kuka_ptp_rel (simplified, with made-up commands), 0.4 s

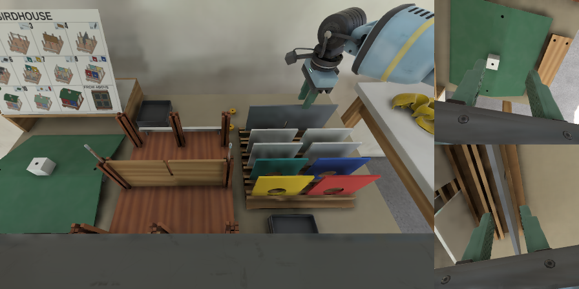R joints 116 36 -95 70 -88 85 -57, 619 -276 917, 0 -1 -100, 100 1 0, 33. L joints 146 72 -98 107 -75 108 -52, 423 410 1103, -1 1 -100, -100 -2 1, 50. Torso joints 418. Base. Head 0 56. Camera 179 0 1314, 57 0 -82, 0 -100 0

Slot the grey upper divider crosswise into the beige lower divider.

R: PTP_REL {A1 -3.61, A2 -0.33, A3 -0.76, A4 -0.58, A5 -1.71, A6 -3.70, A7 -0.01}
L: PTP_REL {A1 0.02, A2 0.05, A3 0.00, A4 0.06, A5 0.01, A6 0.01, A7 0.01}
